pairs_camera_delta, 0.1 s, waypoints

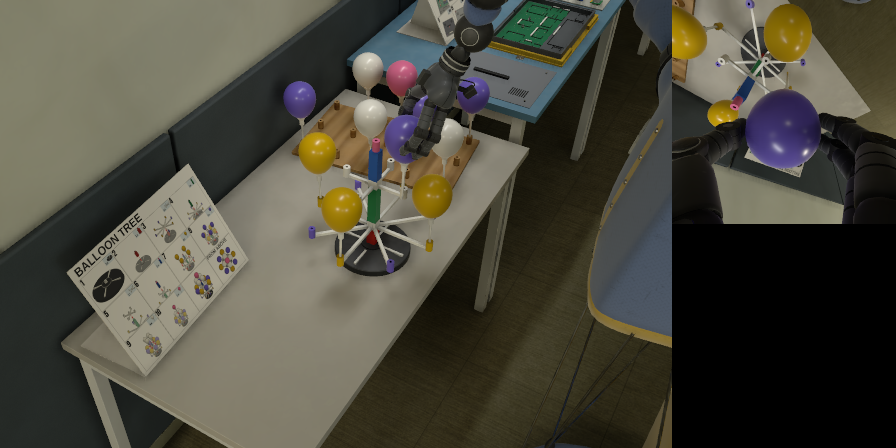R 154 -193 1650, -44 69 58, 14 68 -72, 86, tips 0 -57 176, 15 52 178, -15 52 178. Base. Camera 2138, -1 -74 -67

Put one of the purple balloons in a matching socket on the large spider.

position x=-21 y=+46 z=-11 rotation rx=-0.5 ry=-1.9 rz=-2.4 grip=-15 thumb thumb_x=+0 thumb_y=+13 thumb_z=-1 index index_x=+0 index_y=-11 index_z=-1 middle middle_x=+0 middle_y=-10 middle_z=-1 | base forward=+0 left=+0 turn_left=+0.0
